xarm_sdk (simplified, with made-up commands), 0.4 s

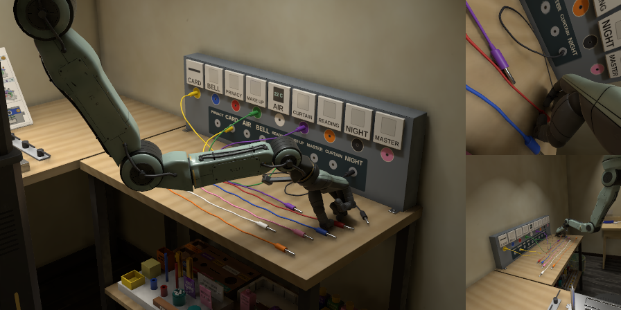R 649 -344 804, 6 -44 -90, 99 12 0, 9, tips 22 36 129, 23 77 131, 8 52 89, -14 49 80. Camera -502 -1263 1620, 60 70 -39, 76 -66 0
arm.set_servo_cartesian([649.4, -343.9, 803.7, 179.9, 26.1, 97.1])
arm.set_gripper_position(70)
arm.move_thumb(22.4, 36.0, 128.7)
arm.move_index(23.4, 76.8, 130.7)
arm.move_middle(8.1, 52.3, 89.2)
arm.move_ring(-13.6, 48.6, 79.9)

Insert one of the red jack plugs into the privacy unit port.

arm.set_servo_cartesian([644.5, -336.3, 799.2, 179.9, 26.2, 98.9])
arm.set_gripper_position(56)
arm.move_thumb(22.3, 37.1, 128.4)
arm.move_index(23.9, 74.1, 130.3)
arm.move_middle(8.1, 52.3, 89.8)
arm.move_ring(-13.6, 48.1, 79.5)
